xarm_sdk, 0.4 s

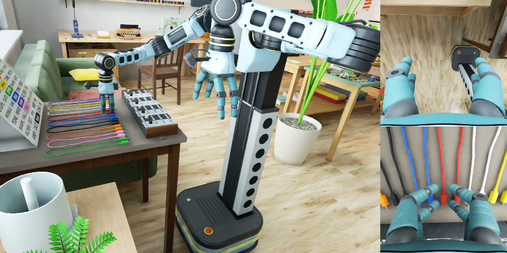R 547 -267 31, 2 0 -100, -3 -100 0, 17, tips 18 -17 131, 19 17 131, -19 17 131, -19 -17 131. L 368 362 291, 0 0 -100, 0 -100 0, 112, tips 19 66 131, 19 -66 131, -19 -66 131, -19 66 131. Base. Camera 699 867 525, -42 -79 -46, -90 43 8
right.set_servo_cartesian([546.8, -267.4, 31.1, 179.9, -1.4, -1.8])
right.set_gripper_position(132)
right.move_thumb(18.5, -16.6, 130.8)
right.move_index(18.6, 16.9, 130.7)
right.move_middle(-18.6, 17.1, 130.9)
right.move_ring(-18.6, -16.7, 130.8)
left.set_servo_cartesian([367.8, 362.1, 291.0, 180.0, 0.1, 0.0])
left.set_gripper_position(850)
left.move_thumb(18.6, 66.1, 131.0)
left.move_index(18.6, -66.1, 131.0)
left.move_middle(-18.6, -66.1, 131.0)
left.move_ring(-18.6, 66.1, 131.0)
base.move(0.0, 0.0, 0.0)

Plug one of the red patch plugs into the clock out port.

right.set_servo_cartesian([545.0, -268.0, 24.5, 179.8, -1.1, -2.4])
right.set_gripper_position(3)
right.move_thumb(18.5, -11.6, 128.8)
right.move_index(18.6, 7.7, 127.1)
right.move_middle(-18.6, 7.9, 127.3)
right.move_ring(-18.6, -7.5, 127.3)
base.move(-0.1, -0.1, 0.0)
